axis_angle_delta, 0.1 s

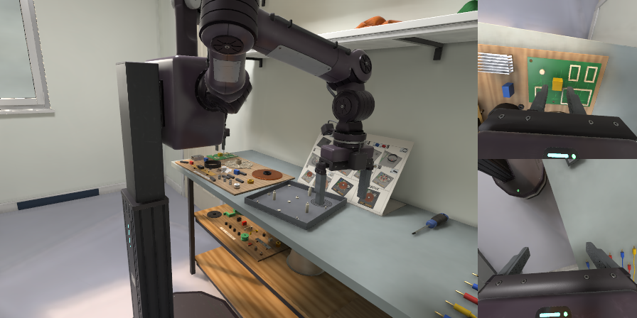R 201 -519 214, 0 -1 -100, 97 -25 0, 110. L 500 543 69, 0 0 -100, 100 6 0, 36. Base. Camera -338 -875 466, 55 79 -27, 83 -56 2

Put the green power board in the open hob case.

right position: 0.0 0.0 0.0; rotation: 0.09 -1.00 0.03 0.1
left position: 0.0 0.0 -0.4
base: 0.0 0.0 0.0
